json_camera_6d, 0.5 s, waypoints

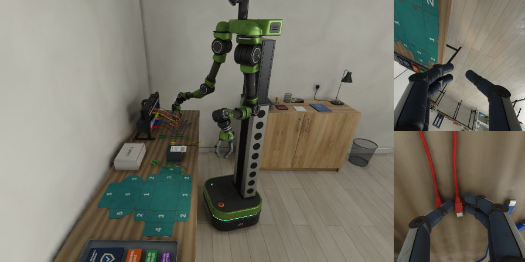R -204 -132 2212, 3 92 40, 100 0 -7, 20, tips 0 -19 146, 12 18 147, -12 18 147. L 148 142 1266, -24 97 4, 93 21 29, 22, tips 0 20 146, 12 -19 147, -12 -19 147. Base. Camera 1706, -1 -89 -46
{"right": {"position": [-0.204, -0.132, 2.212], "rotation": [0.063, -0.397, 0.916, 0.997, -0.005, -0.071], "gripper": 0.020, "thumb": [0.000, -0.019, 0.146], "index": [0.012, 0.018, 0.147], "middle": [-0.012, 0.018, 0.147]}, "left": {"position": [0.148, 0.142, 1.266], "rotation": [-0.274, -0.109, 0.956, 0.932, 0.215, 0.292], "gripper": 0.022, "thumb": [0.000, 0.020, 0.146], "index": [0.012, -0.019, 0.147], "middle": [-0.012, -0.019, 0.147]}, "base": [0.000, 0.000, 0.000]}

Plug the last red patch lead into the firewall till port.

{"right": {"position": [-0.204, -0.132, 2.212], "rotation": [0.063, -0.397, 0.916, 0.998, -0.005, -0.070], "gripper": 0.000, "thumb": [0.000, -0.015, 0.145], "index": [0.012, 0.007, 0.146], "middle": [-0.012, 0.012, 0.146]}, "left": {"position": [0.148, 0.142, 1.266], "rotation": [-0.274, -0.110, 0.955, 0.932, 0.215, 0.292], "gripper": 0.022, "thumb": [0.000, 0.020, 0.146], "index": [0.012, -0.019, 0.147], "middle": [-0.012, -0.019, 0.147]}, "base": [0.000, 0.000, 0.000]}
